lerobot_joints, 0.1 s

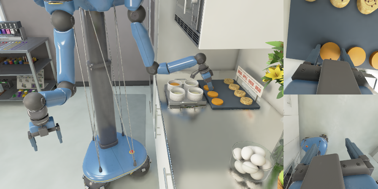R joints 29 15 102 1 -117 -29, 474 -426 45, 0 0 -100, 0 -100 0, 94. L joints 53 11 101 -3 -88 9, 387 630 30, 19 37 -91, 89 -45 0, 67. Torso joints 750. Base. Camera 1266 -356 680, -77 40 -50, 46 89 -1
{"right_j1.pos": 29.3, "right_j2.pos": 15.4, "right_j3.pos": 102.1, "right_j4.pos": 0.5, "right_j5.pos": -116.6, "right_j6.pos": -29.0, "right_grip.pos": 100, "left_j1.pos": 53.3, "left_j2.pos": 11.3, "left_j3.pos": 100.8, "left_j4.pos": -3.3, "left_j5.pos": -87.8, "left_j6.pos": 9.3, "left_grip.pos": 71, "t1.pos": 750.2, "forward.pos": 0.0, "left.pos": 0.0, "turn_left.pos": 0.0}

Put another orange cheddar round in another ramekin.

{"right_j1.pos": 29.3, "right_j2.pos": 15.4, "right_j3.pos": 102.0, "right_j4.pos": 0.5, "right_j5.pos": -116.6, "right_j6.pos": -29.0, "right_grip.pos": 100, "left_j1.pos": 53.3, "left_j2.pos": 11.4, "left_j3.pos": 100.9, "left_j4.pos": -3.3, "left_j5.pos": -88.0, "left_j6.pos": 9.2, "left_grip.pos": 68, "t1.pos": 750.2, "forward.pos": 0.0, "left.pos": -0.1, "turn_left.pos": 0.0}
